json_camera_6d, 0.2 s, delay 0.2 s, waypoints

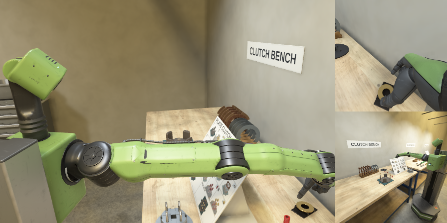R 495 281 850, -15 79 59, 87 -18 46, 46, tips 15 5 125, 15 88 126, 6 44 74, -10 40 67. Base. Camera 646, -5 -95 -32
{"arm": {"position": [0.495, 0.281, 0.850], "rotation": [-0.475, -0.585, 0.658, 0.867, -0.185, 0.463], "gripper": 0.046, "thumb": [0.015, 0.005, 0.125], "index": [0.015, 0.088, 0.126], "middle": [0.006, 0.044, 0.074], "ring": [-0.010, 0.040, 0.067]}, "base": [0.000, 0.000, 0.000]}

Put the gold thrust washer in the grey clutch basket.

{"arm": {"position": [0.495, 0.287, 0.853], "rotation": [-0.481, -0.581, 0.657, 0.864, -0.187, 0.467], "gripper": 0.046, "thumb": [0.015, 0.005, 0.125], "index": [0.015, 0.089, 0.126], "middle": [0.006, 0.044, 0.074], "ring": [-0.010, 0.040, 0.067]}, "base": [0.000, 0.000, 0.000]}
